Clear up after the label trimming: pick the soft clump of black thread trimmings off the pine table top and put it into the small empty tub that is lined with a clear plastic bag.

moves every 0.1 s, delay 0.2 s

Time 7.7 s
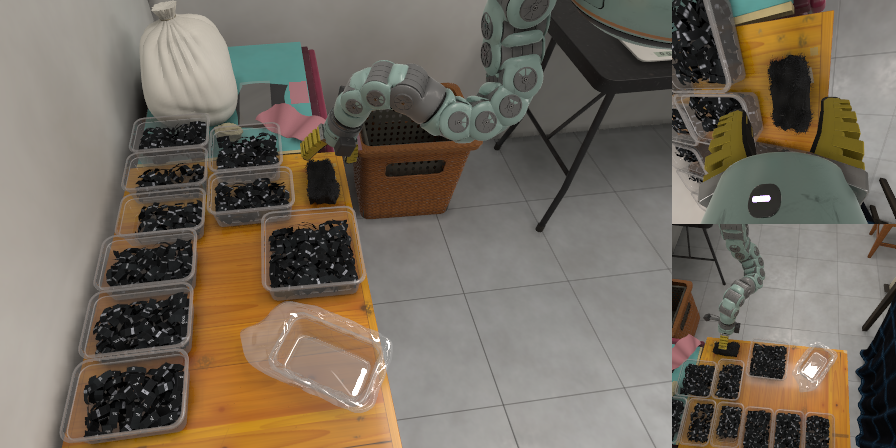C551 R494672430468594516594528519067e548631410

R496528499
R497520500
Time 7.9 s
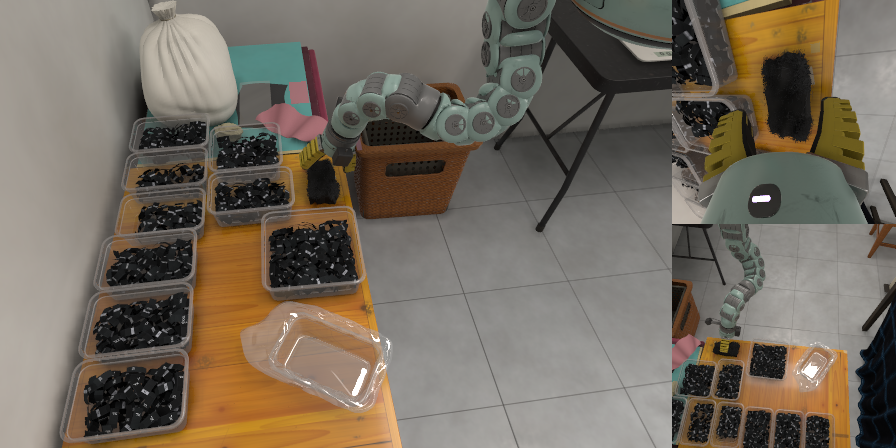C551 R493678429469594516594528519067e548633410

R498511500
hold
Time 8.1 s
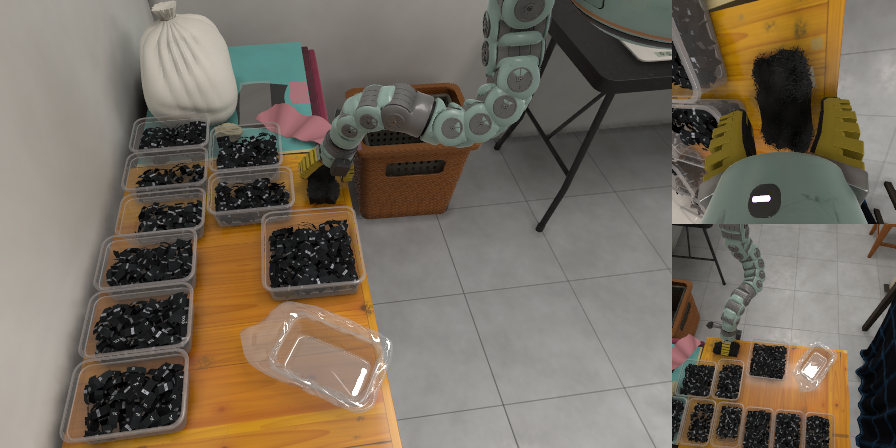C551 R493685429469594515594529517067e548635410

hold
R500500500500500500460
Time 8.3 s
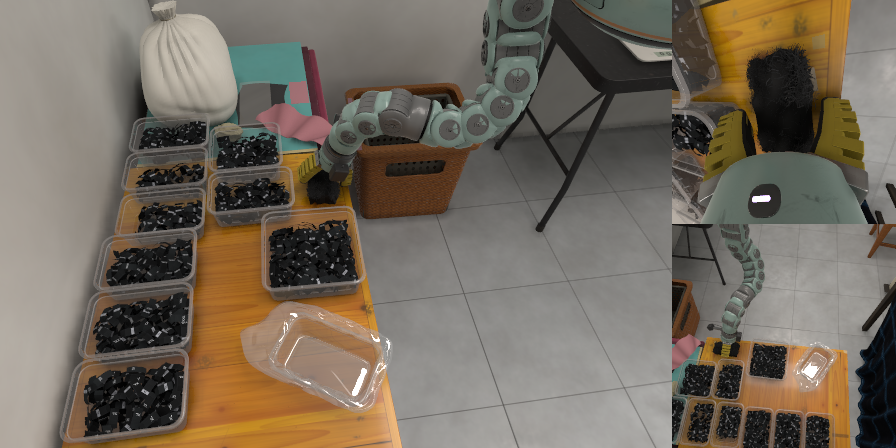C551 R492687429468594515594529517067e548636410

R500500500500500500460
R500500501500500500460
hold
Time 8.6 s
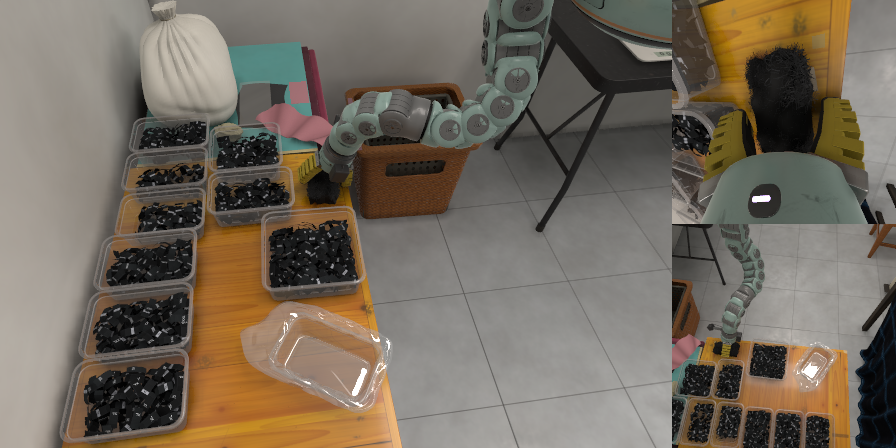C551 R492687429468594515594529517067e548636410

R500500500
R500500499500500500462
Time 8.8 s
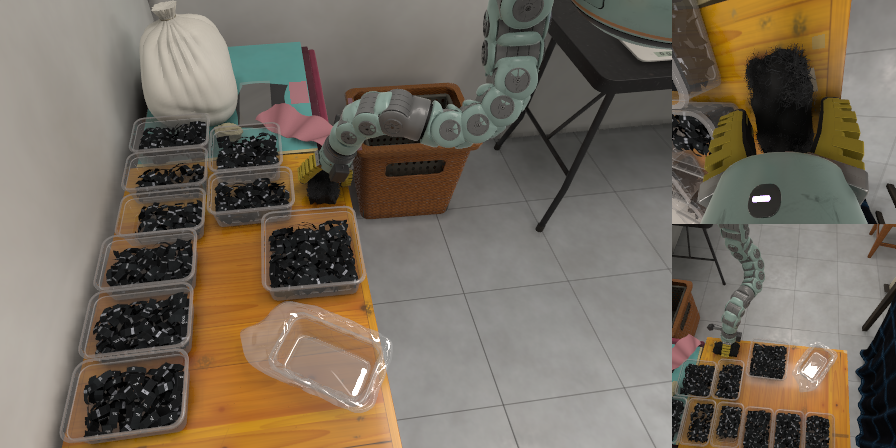C551 R492687429468594515594529517065e548636410

hold
hold
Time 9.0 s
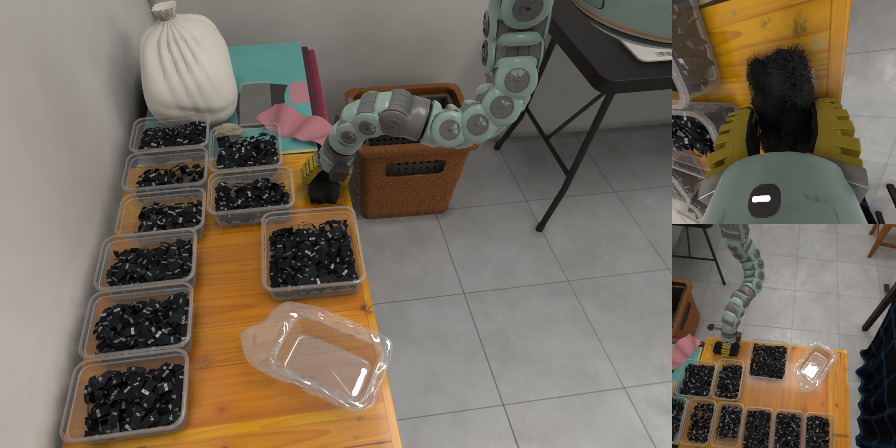C551 R492687429468594515594529517053e548636410

hold
hold
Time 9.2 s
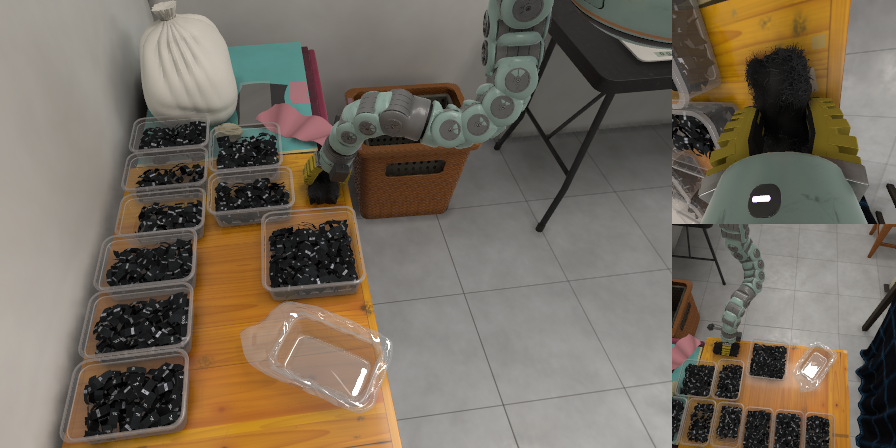C551 R492687429468594515594529517043e548636410

hold
R500501500
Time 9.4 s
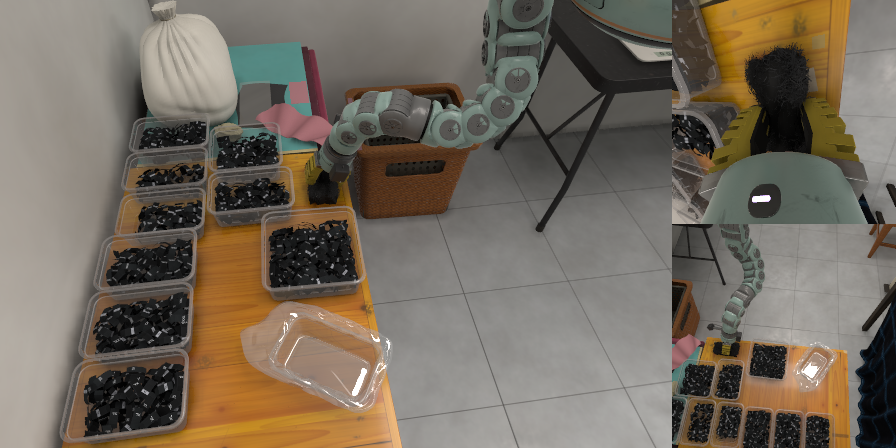C551 R492687429468593515594529517033e548636410

hold
R500501500500500500495
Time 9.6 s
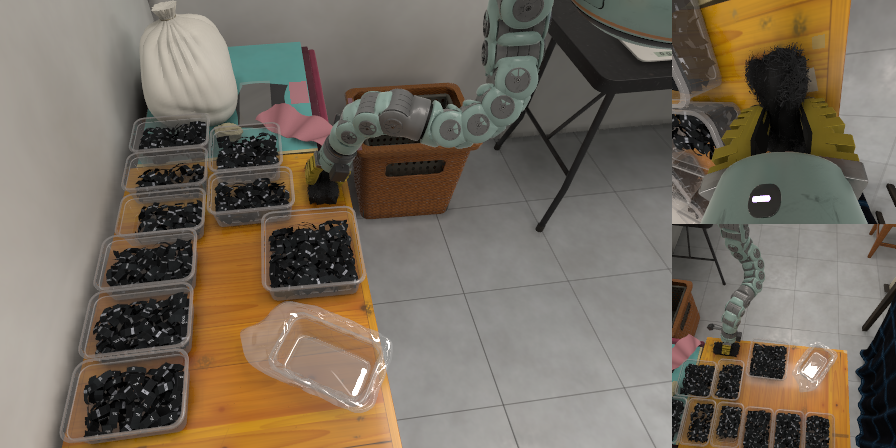C551 R492687429468593515594529517033e548636410

hold
hold
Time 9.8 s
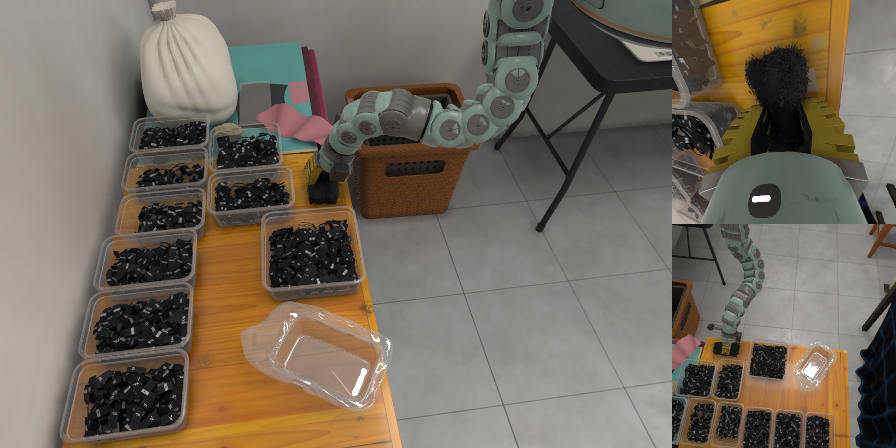C551 R492687429468593515594529517032e548636410

hold
hold
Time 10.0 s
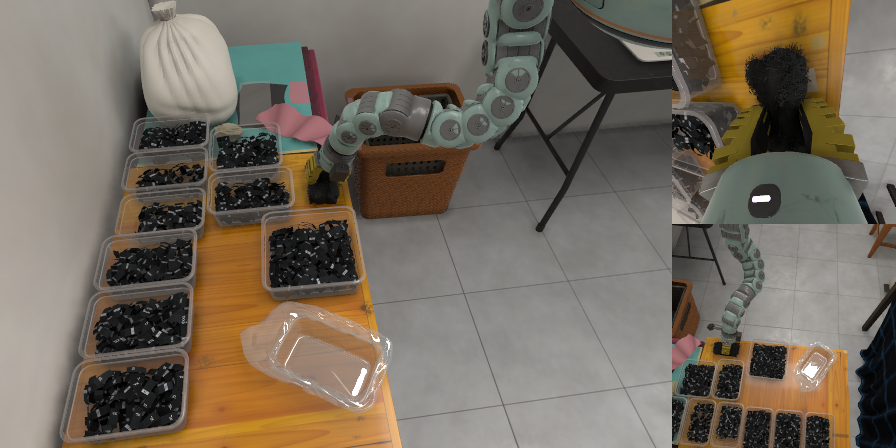C551 R492687429468593515594530517032e548636410

hold
R500491500
R501480499
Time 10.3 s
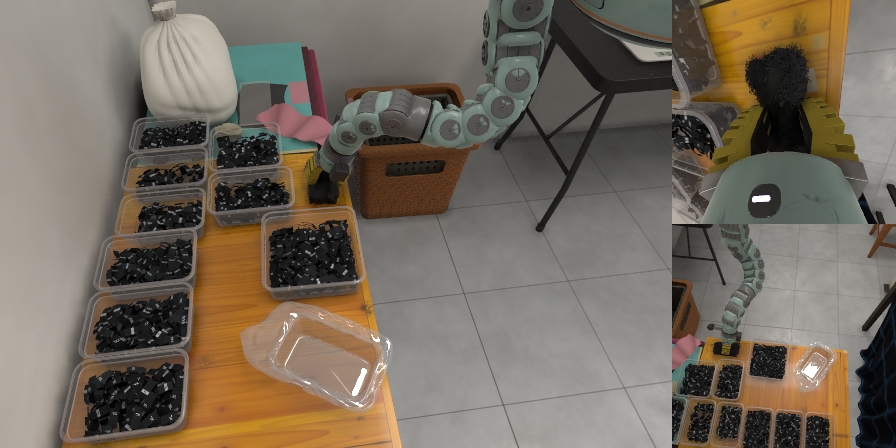C551 R492687429468593515594530517032e548636410

R501470499
R502465499
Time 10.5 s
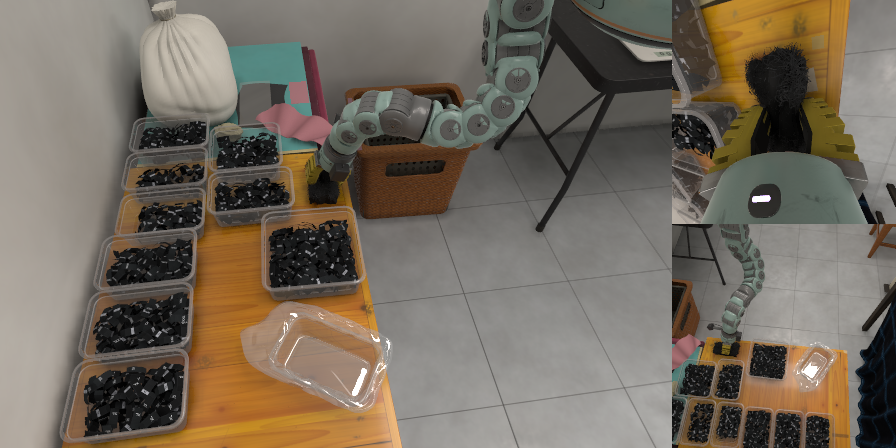C551 R492686429468593515594530517032e548635410

R501464499
R501470499
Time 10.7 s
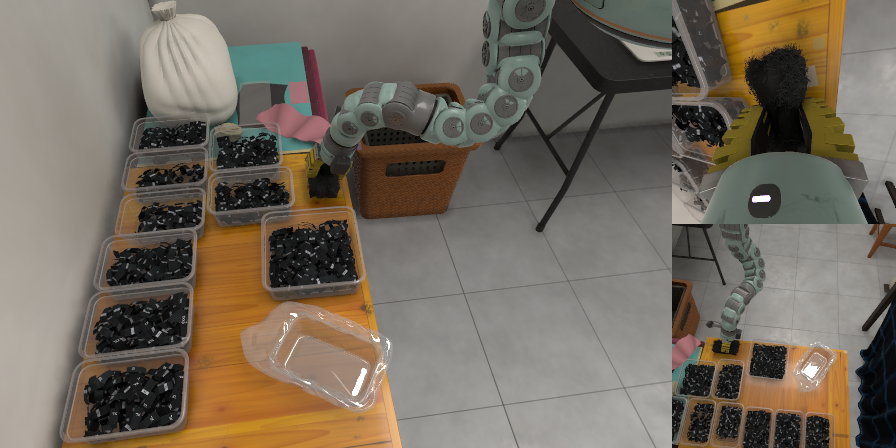C551 R493680429468593515594530517032e548633409

R501483499e495492496
R500493500
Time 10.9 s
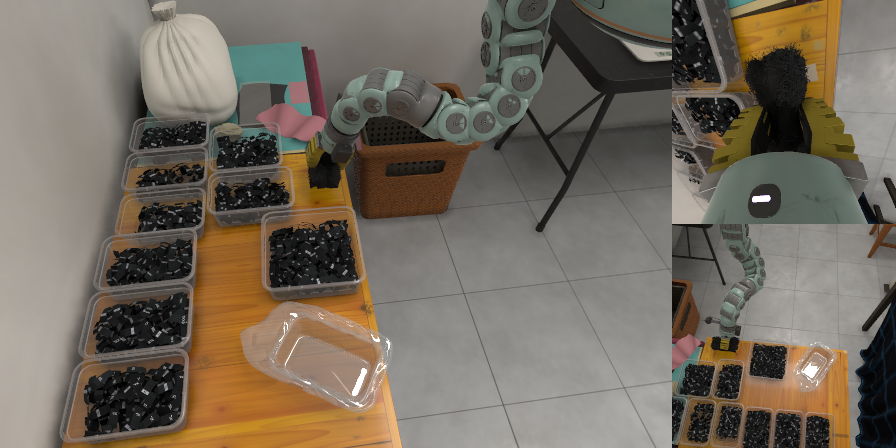C551 R493672429467593515594530517032e548631409

hold
R499500500499500500500
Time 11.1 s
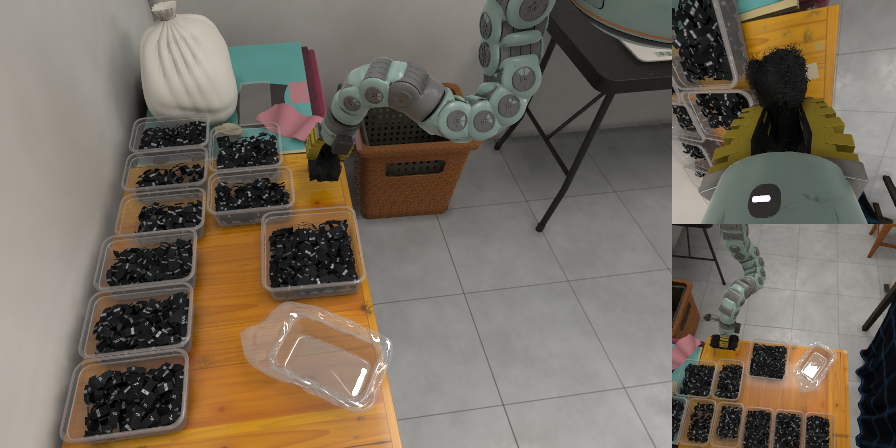C551 R493668429468593515594530517032e547629408

hold
hold
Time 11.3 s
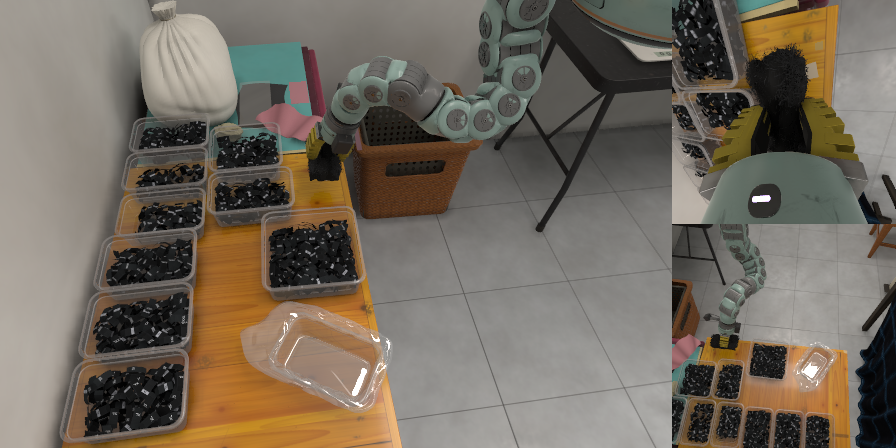C551 R493667429468593515594529517032e547629408

R500492487499495500500e500493490
R500485472497491500500e501484479
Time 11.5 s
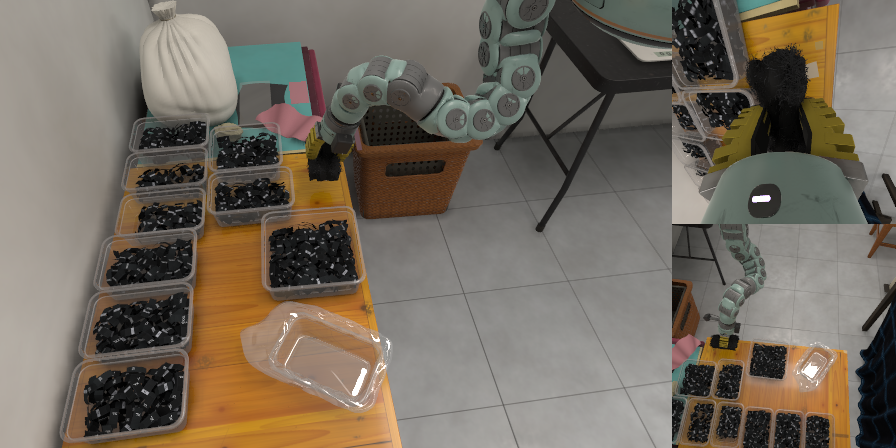C551 R493667429468594515594530517032e546628408

R499482457495487500500e502476470
R499483450495485500500e504472468
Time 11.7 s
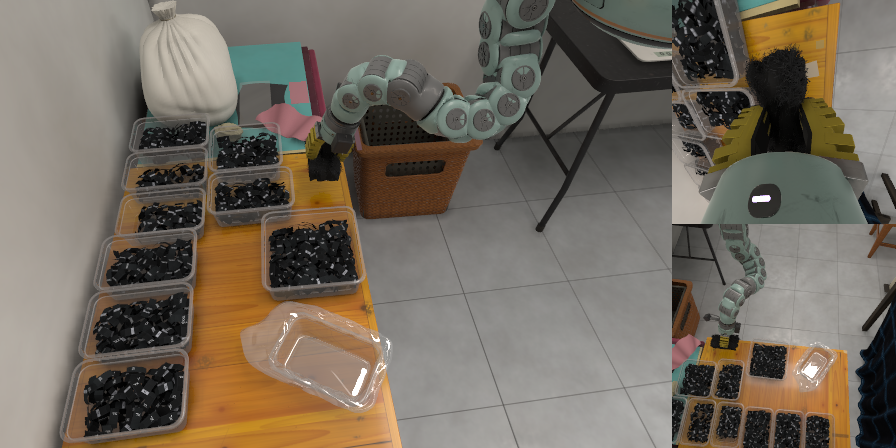C551 R493666427467594513593530519032e547627406

R500486445496483500500e506477472
R499489443497483500500
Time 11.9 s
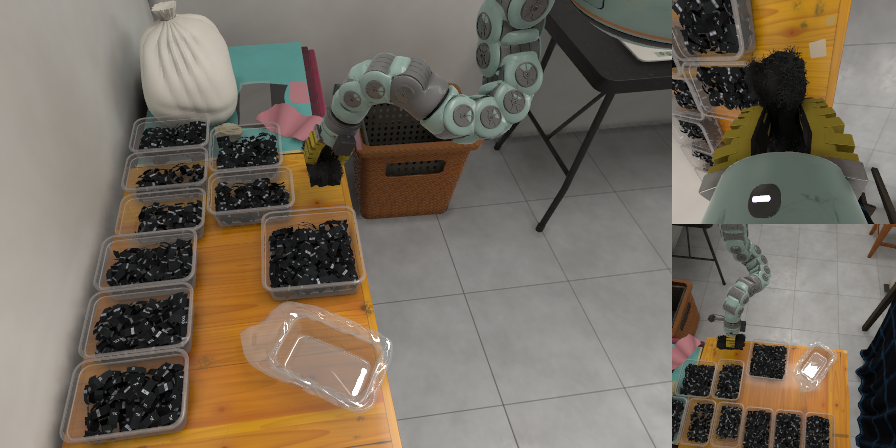C551 R493662418466594507591531526032e547623400

R500493443497484500500
R500495442497485500500
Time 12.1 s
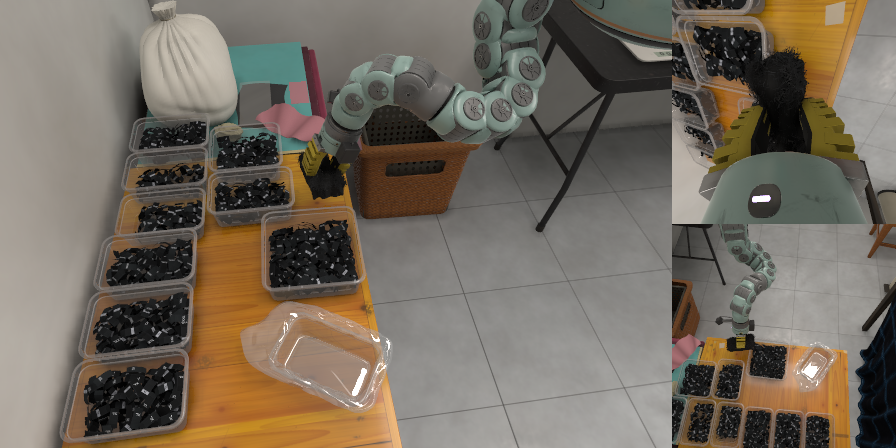C551 R493659407466594500588532536032e548617394

R500496441497485500500
R501499442498485499500e497500488
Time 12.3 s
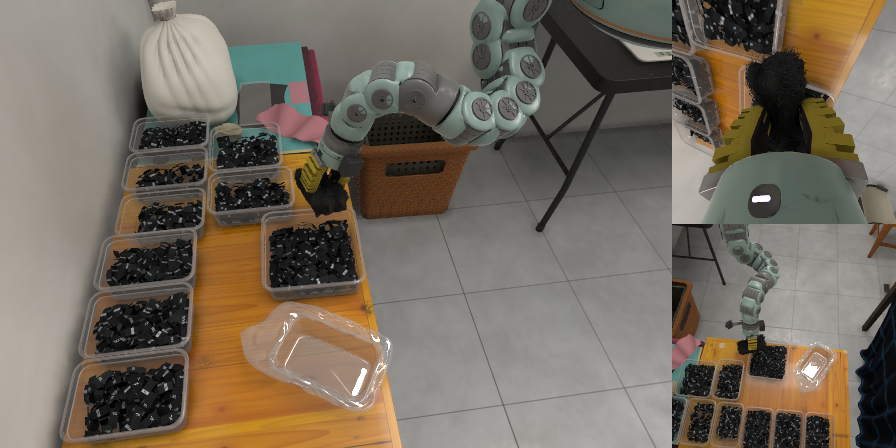C551 R492658395467594495583532546032e549615390

R502501443498486499500
R502501444498486499500
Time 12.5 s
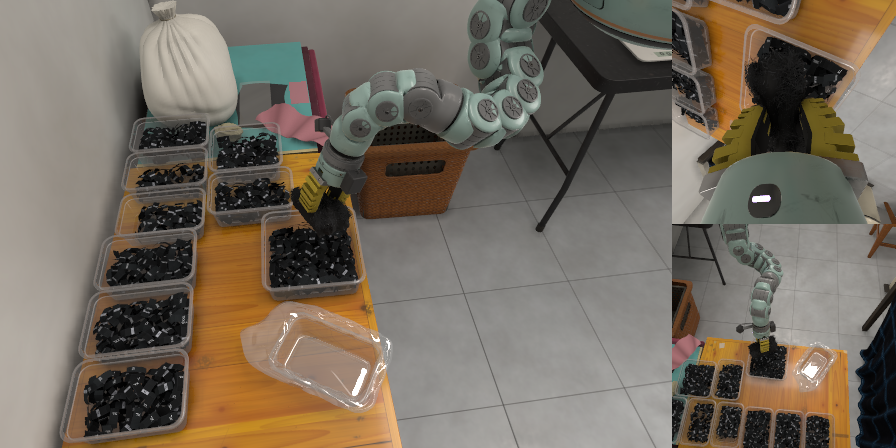C551 R492657382468594489577533554032e549614387

R501502442498486499500
R502503442499486499500e481499489
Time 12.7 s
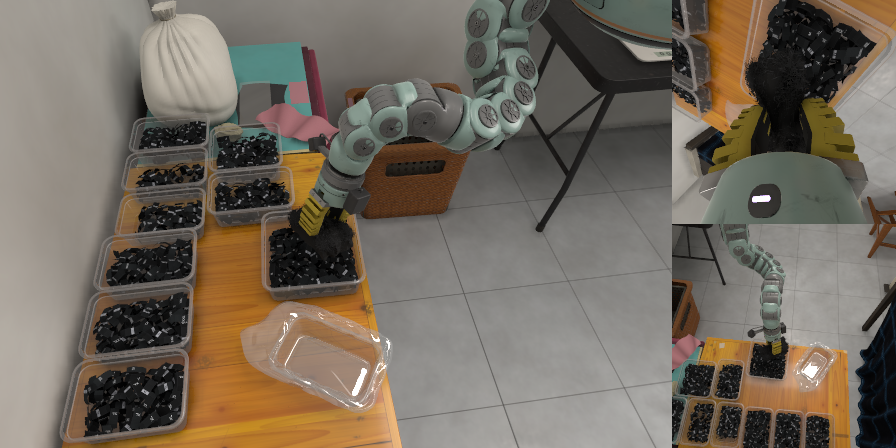C551 R493657370470594485572533562032e548614384

R502505443499485499500
R502506446499486499500
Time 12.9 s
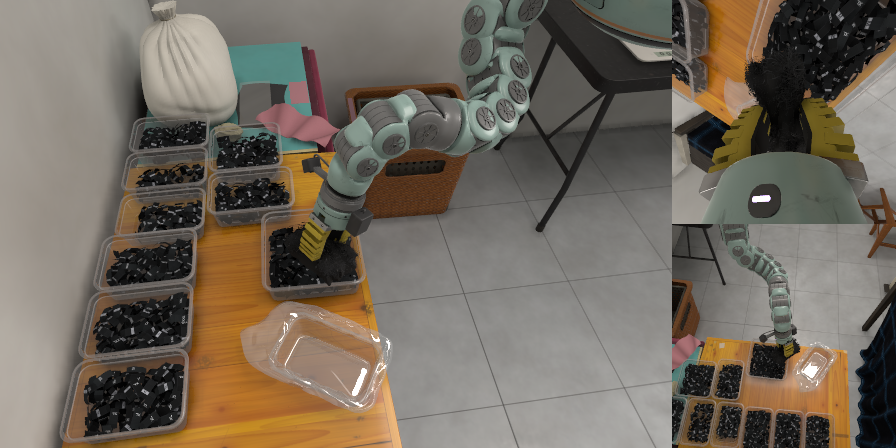C551 R493657358472594482565533568032e545613381

R502508451499487499500e472498488
R502509456499488500500e473498486
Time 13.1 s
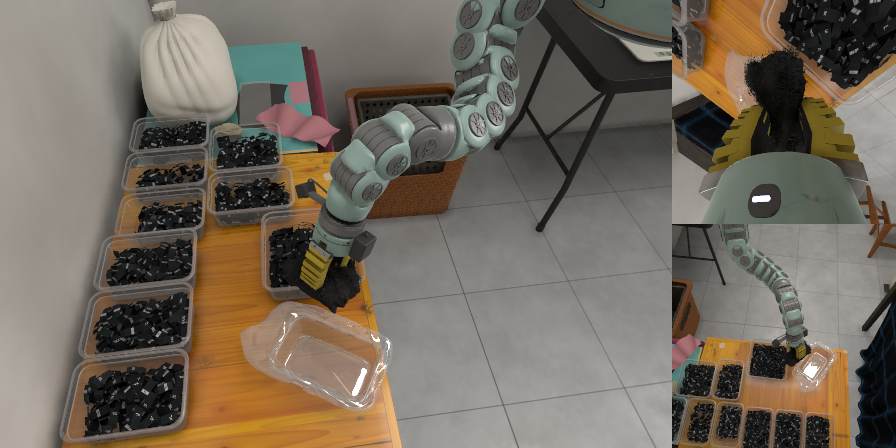C551 R493658346475594479558532575032e540612379

R501507460498490500500e476492485
R502508468498492500500
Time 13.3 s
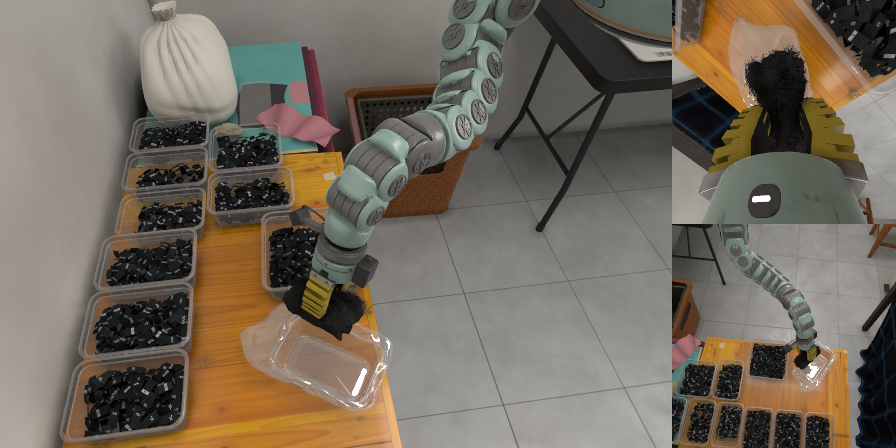C551 R494660335478595477550531581032e534611376

R501505478498495500500
hold
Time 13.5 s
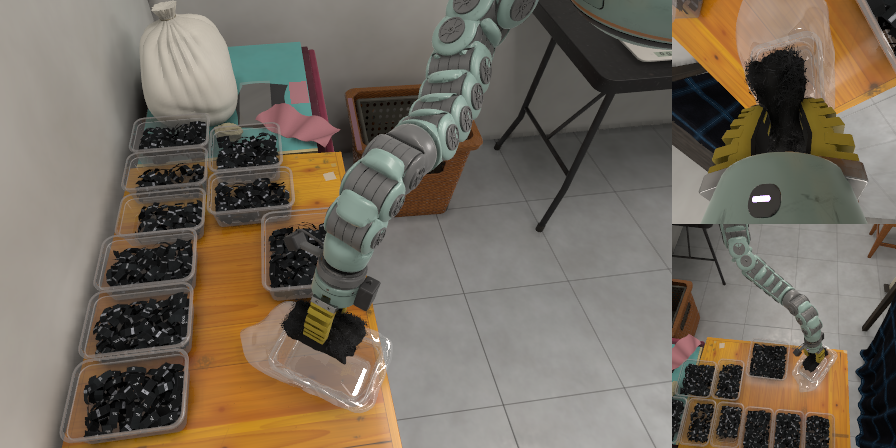C551 R494662327479595475544532584032e529610373

R499500499
hold
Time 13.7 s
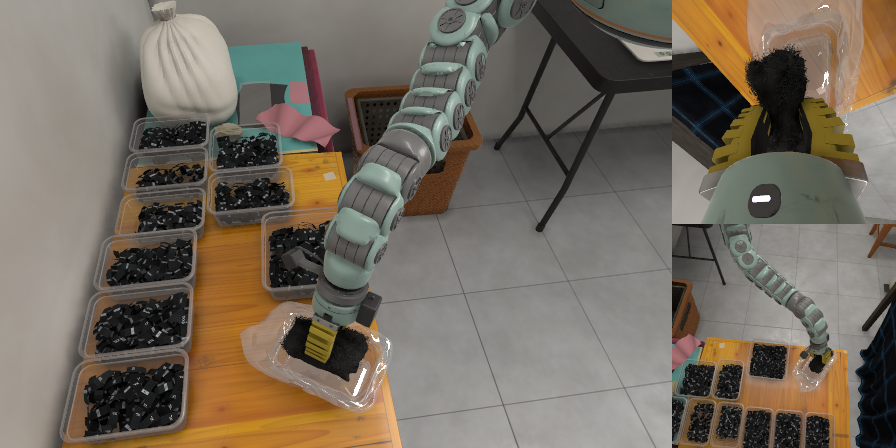C551 R495663321480594473540533586032e526606370

hold
hold
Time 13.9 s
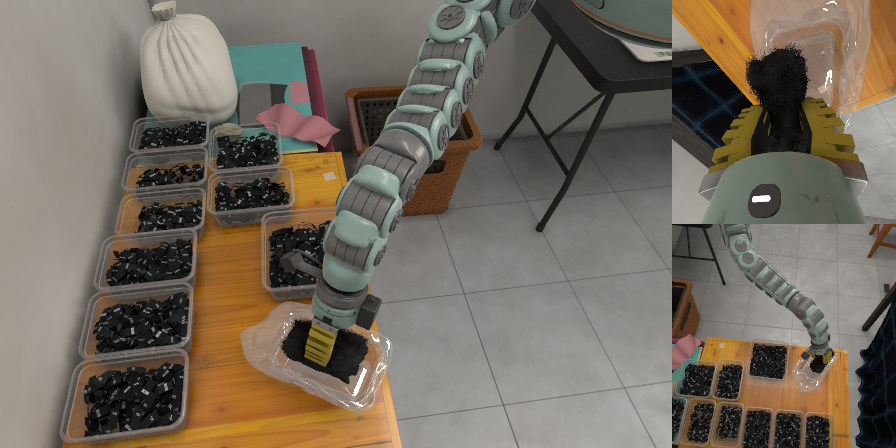C551 R495663321480594472540533585032e525606370

hold
hold
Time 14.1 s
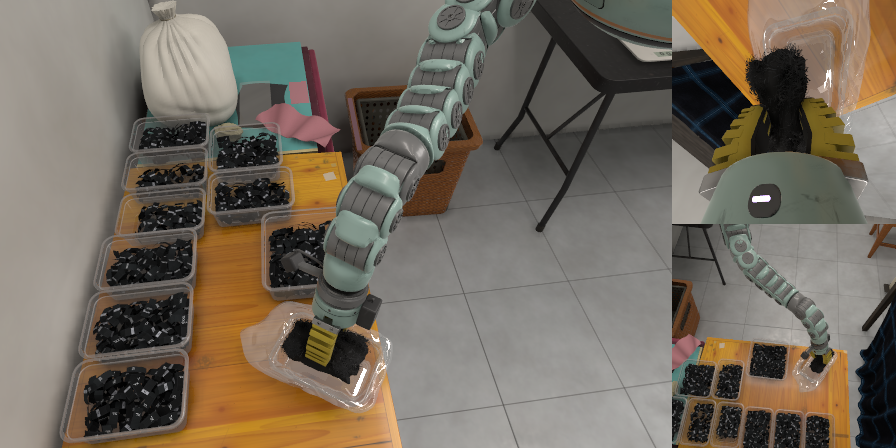C551 R495663321480594472540533585032e525606370

R499500500
hold
hold
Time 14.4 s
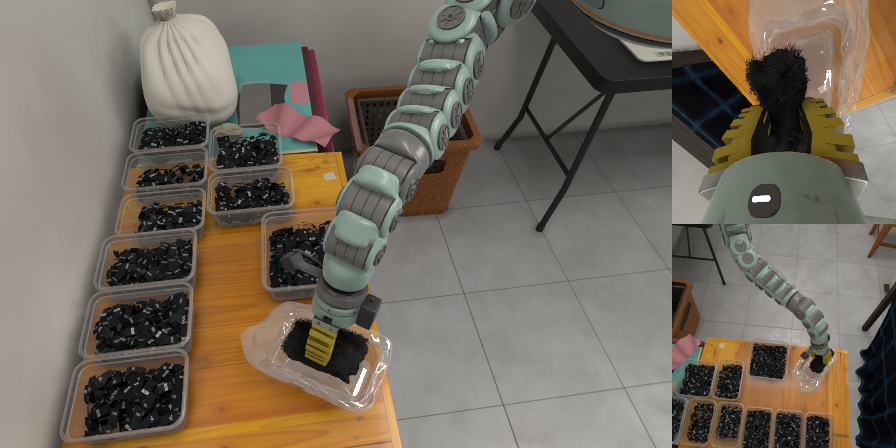C551 R495663321480594472540533585032e525606370

hold
R500511502
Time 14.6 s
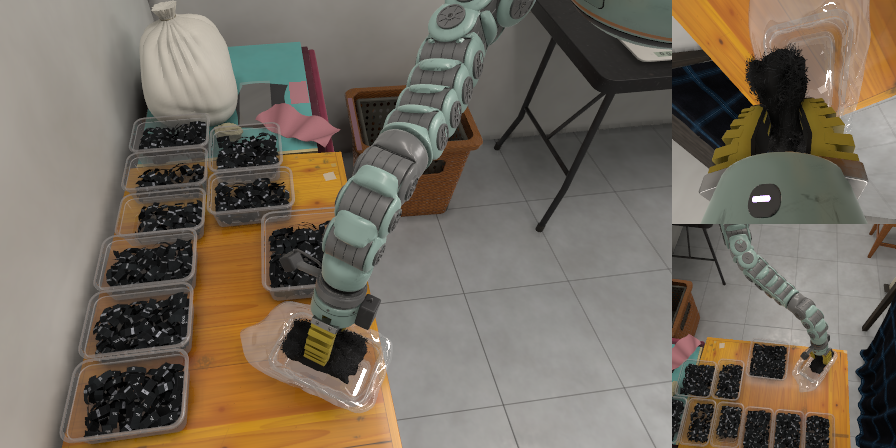C551 R494663321480594472540533585032e525606370

R500522502
R501528502
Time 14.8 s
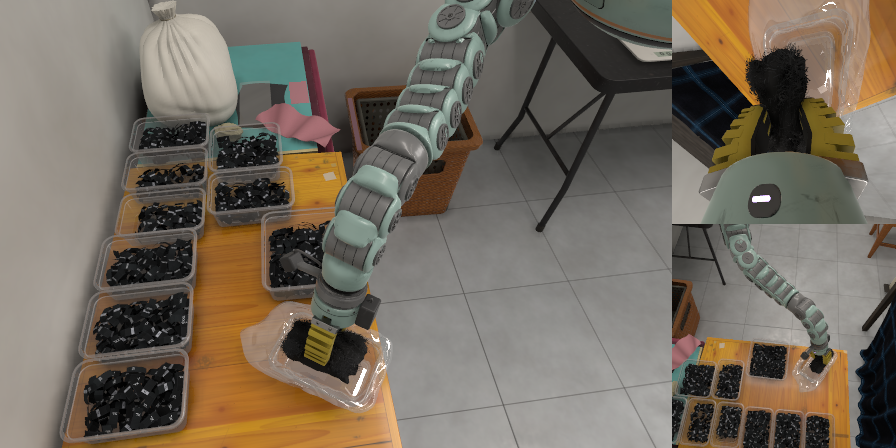C551 R494663321480594472540534585032e525606370

R500526500e496500494
R500522499e499501490
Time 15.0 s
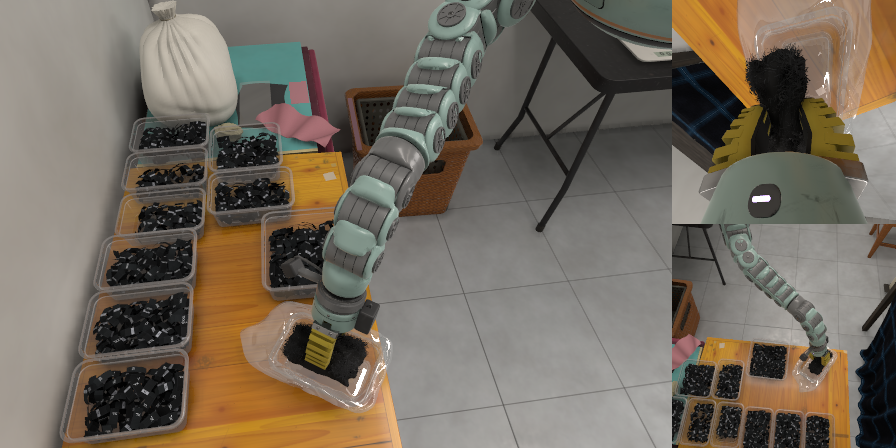C551 R495669322481594473540533586032e524606370

R500517499499500500500e504503490
hold
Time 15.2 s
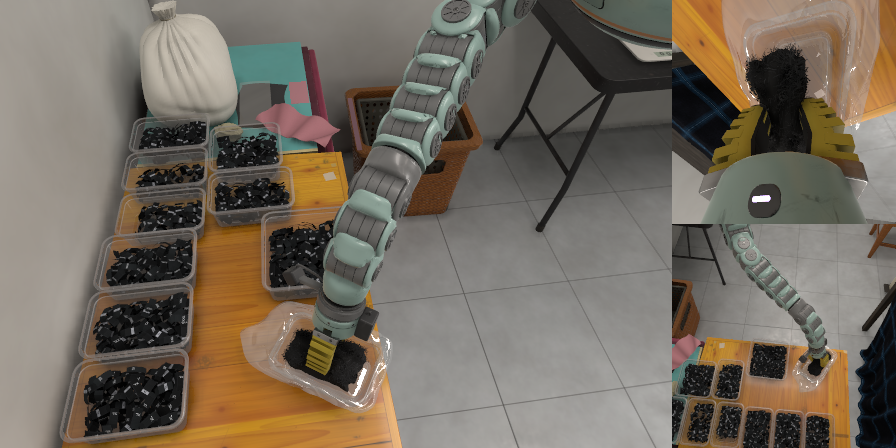C551 R494675322480594472540533585032e523606369

R500502499
hold
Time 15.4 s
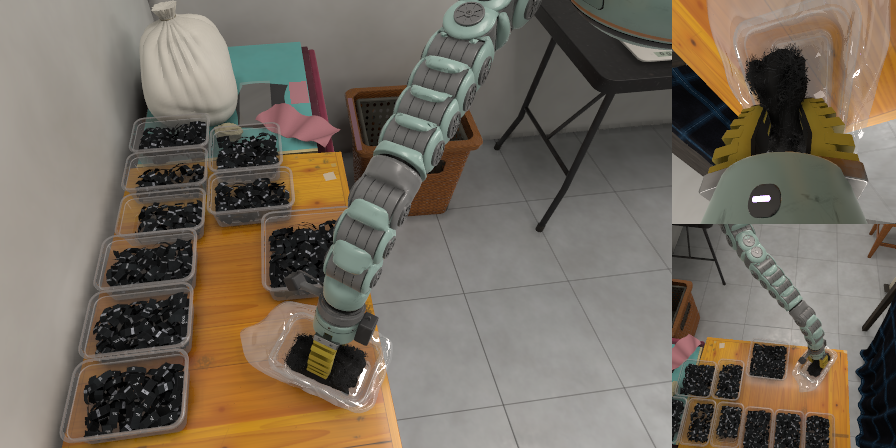C551 R494678322481594472540534585032e523607366

R501500500500500500500
hold
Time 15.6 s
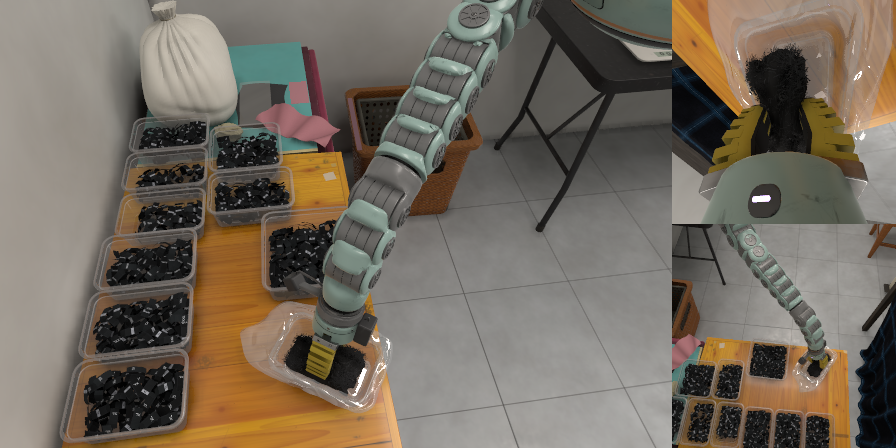C551 R494678322480594472540534585032e524607366

hold
hold
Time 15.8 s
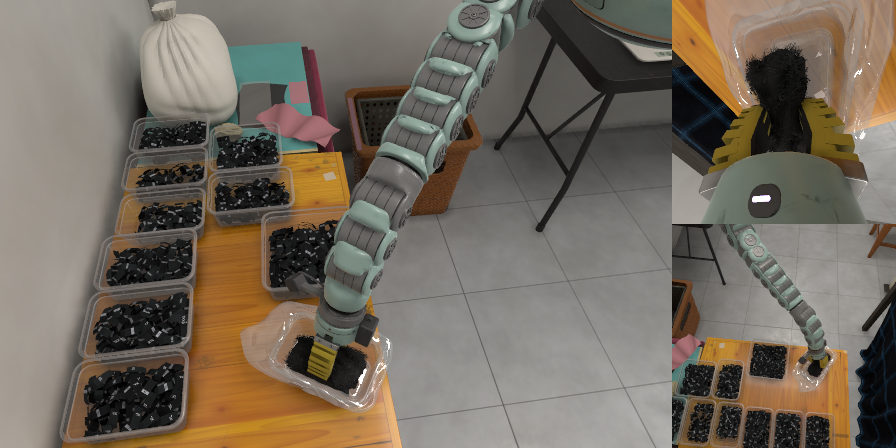C551 R495678322480594472540534585032e524607366

R500501500500500500527
hold
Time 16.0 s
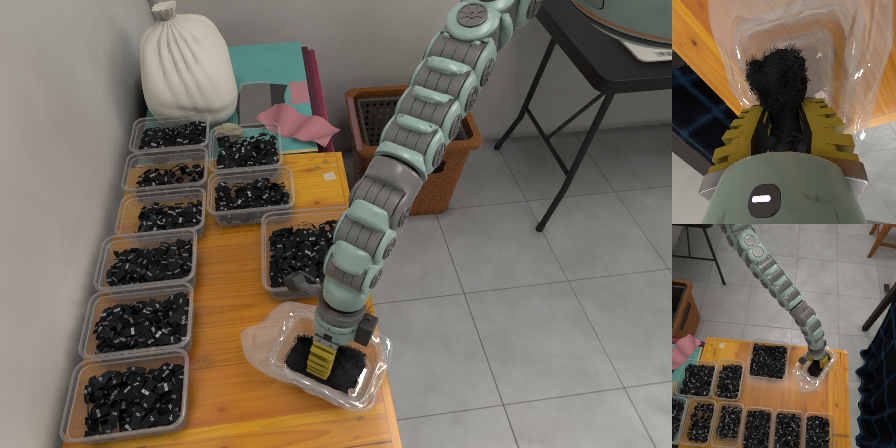C551 R494678322480594472540534585032e524607366

hold
hold
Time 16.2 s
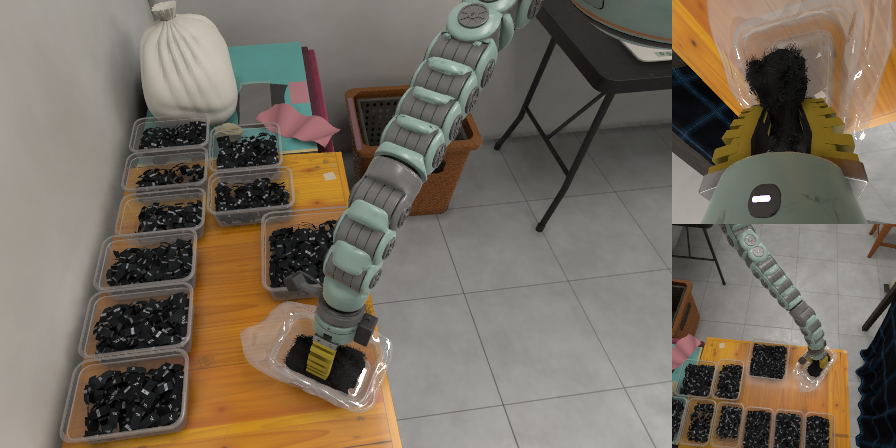C551 R494678322480594472540534585032e524607366

hold
hold
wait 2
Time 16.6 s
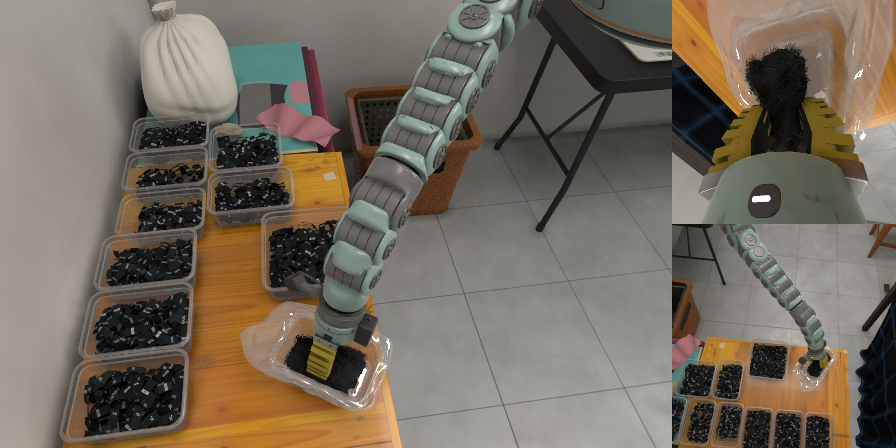C551 R494678322480594472540534585032e524607366

hold
hold
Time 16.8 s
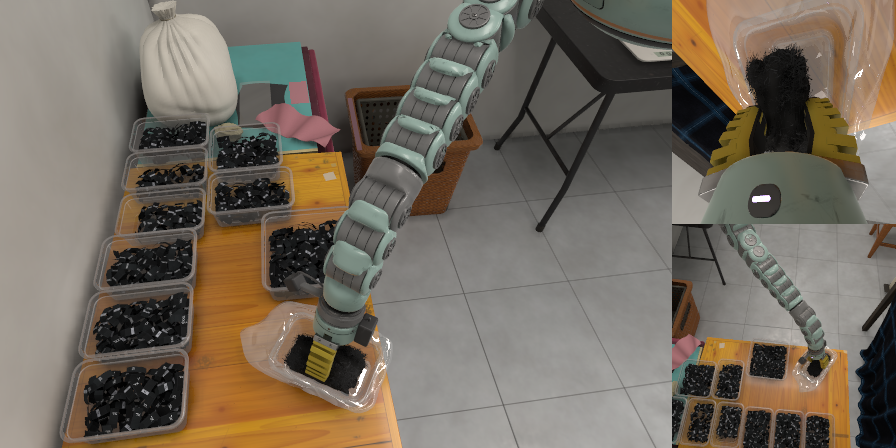C551 R494678322480594472540534585046e524607366

R500499500
R500492500
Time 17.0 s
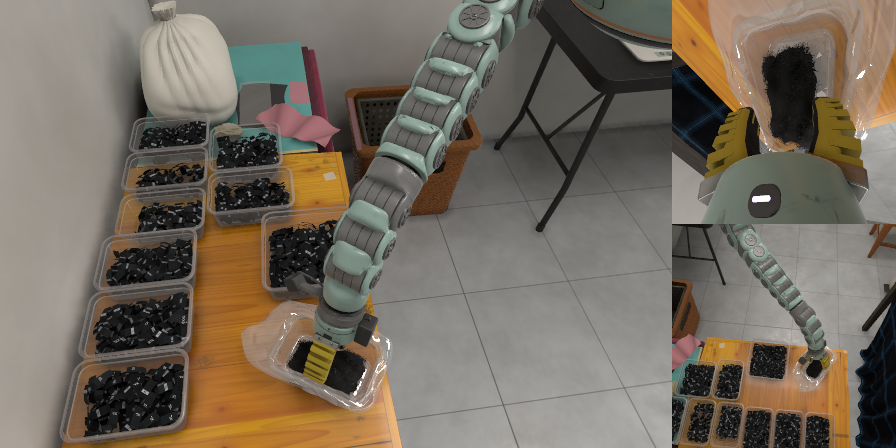C551 R494678322480594472540534585057e524607366

R500484501
R499474501
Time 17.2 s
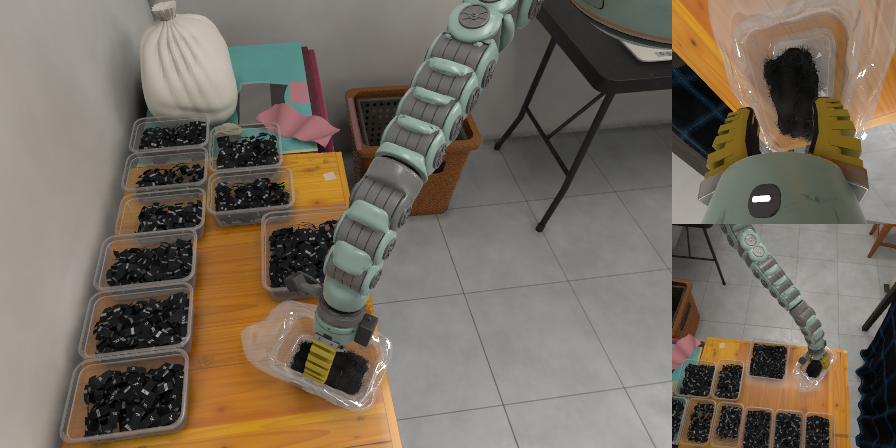C551 R494678322480594472540534585057e524607366

R500467502500500500530
R501464503
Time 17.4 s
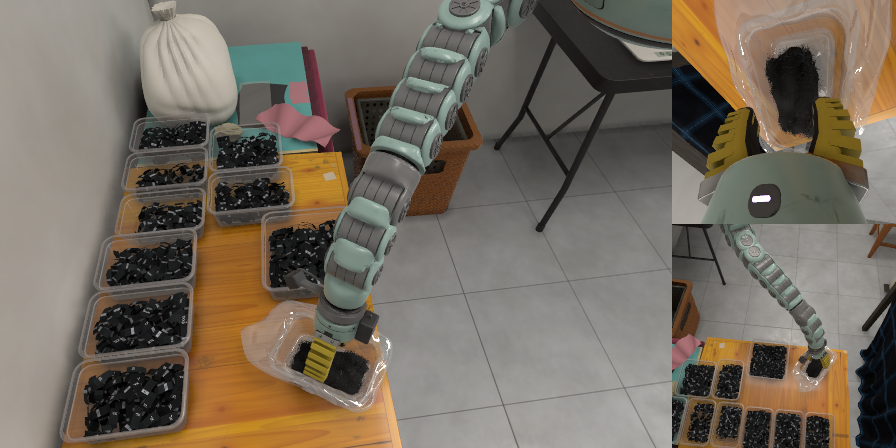C551 R495675322480594472540534585057e521601366

R501464504e498461503
R503469504e501472507
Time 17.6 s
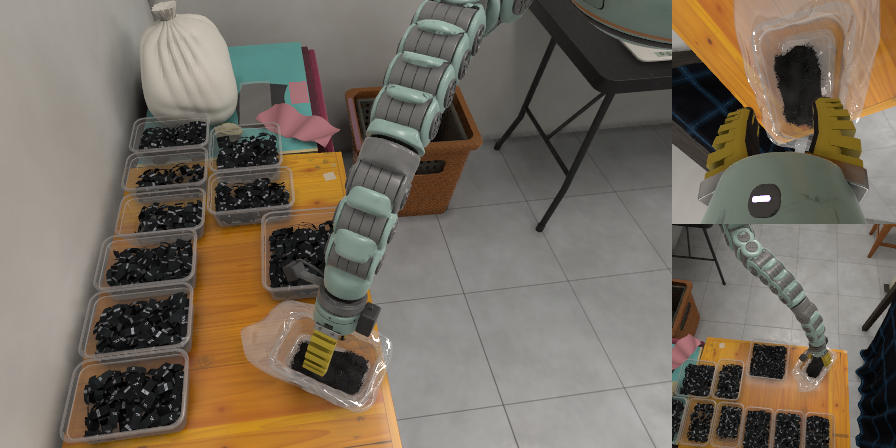C551 R495668322480594471540534585057e519591364

R503475505501500500500e502482511
R503485504e501492509
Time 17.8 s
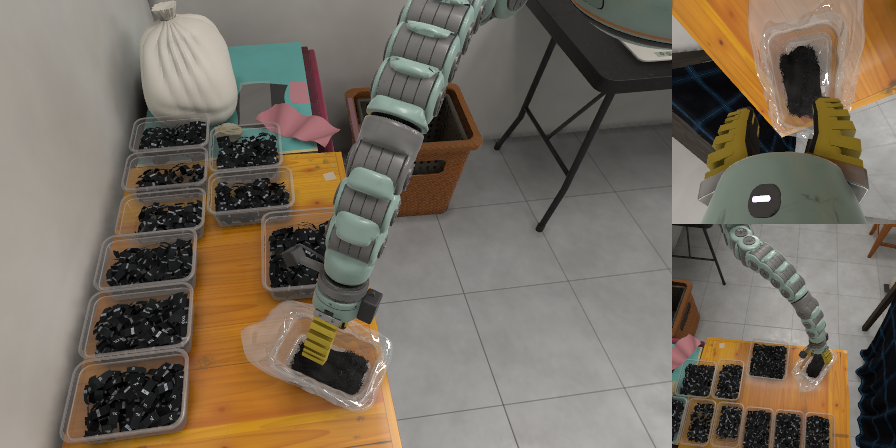C551 R495660323480594471540535585058e519582365

Re500496505
hold
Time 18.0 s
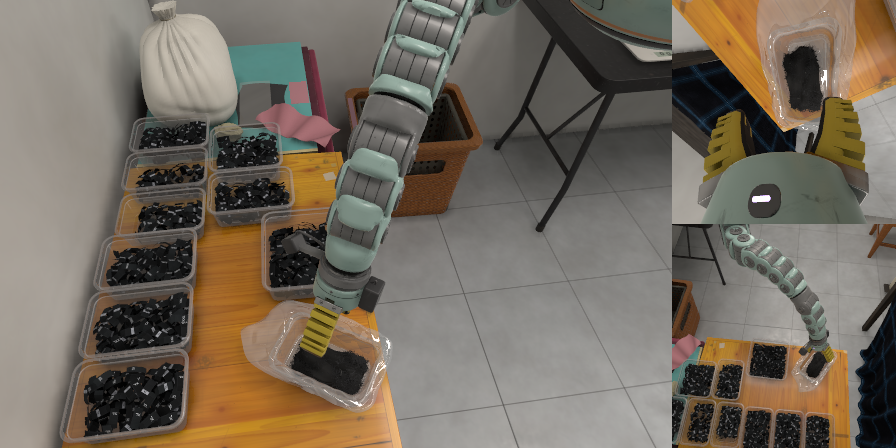C551 R495655324479594472540534585073e520578367

R501500499
hold
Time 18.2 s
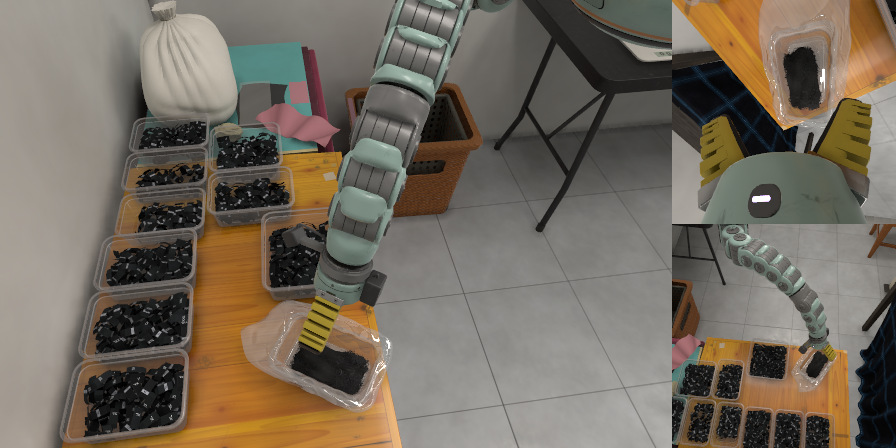C551 R496653324479594472540534585087e520577368

hold
hold
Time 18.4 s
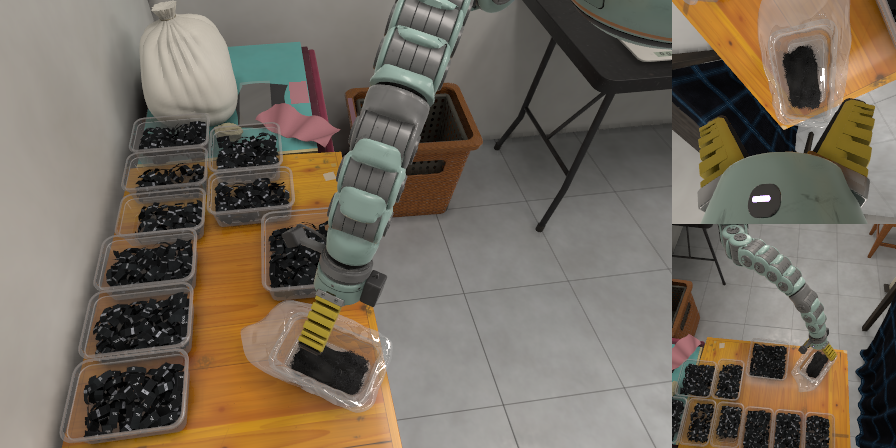C551 R496653324480594472540534585087e520577368

R501500498
hold
hold
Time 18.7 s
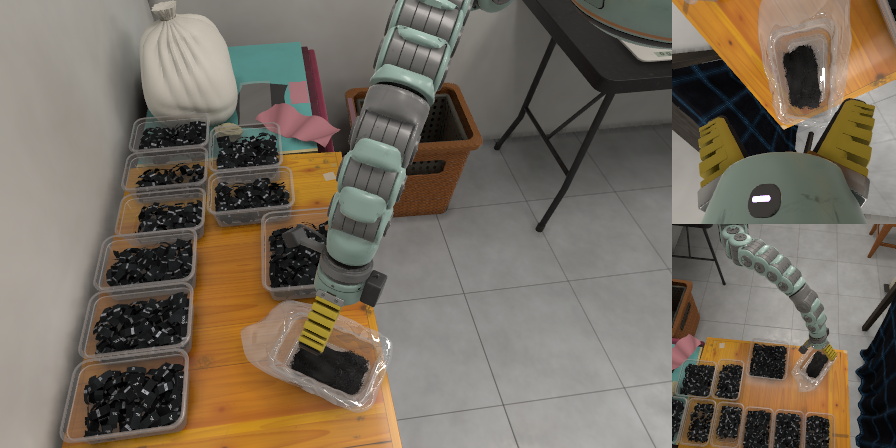C551 R496653324480594472540534585087e520577368

R501499500
hold
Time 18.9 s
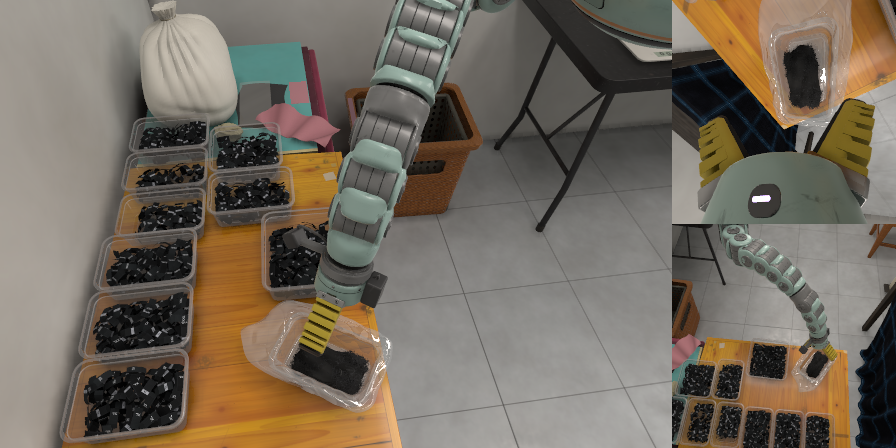C551 R496653324480594472540534585087e520577367

R500500500
hold
